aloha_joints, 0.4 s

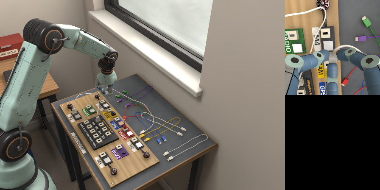R joints 0 23 98 15 46 45, 506 46 106, 8 19 -98, 58 -81 -11, 14, tips 0 -13 146, 12 8 146, -15 8 147. Torso joints 228. Base. Camera -279 -744 934, 64 46 -61, 58 -81 0
[0.003, 0.394, 1.709, 0.264, 0.804, 0.781, 0.10, 0.000, -0.013, 0.146, 0.012, 0.008, 0.146, -0.015, 0.008, 0.147, 0.228, 0.000, 0.000, 0.000]

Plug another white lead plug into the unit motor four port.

[-0.010, 0.419, 1.716, 0.332, 0.778, 0.666, 0.00, 0.000, -0.003, 0.141, 0.000, 0.000, 0.139, 0.000, 0.000, 0.139, 0.228, 0.000, 0.000, 0.000]
